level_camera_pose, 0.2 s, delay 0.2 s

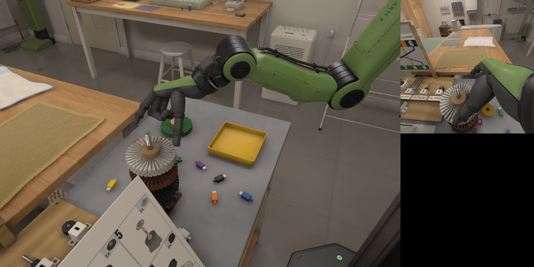R -100 364 461, -38 79 -47, -80 -3 60, 72, tips 15 -12 123, 15 106 123, 6 44 76, -10 40 66. Camera 594, -1 63 78, 100 1 0
R475591365462579453420497560072t500500500i500500500m500500500r500500500

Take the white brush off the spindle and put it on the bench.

R474592364462579452420497559050t500518502i500482502
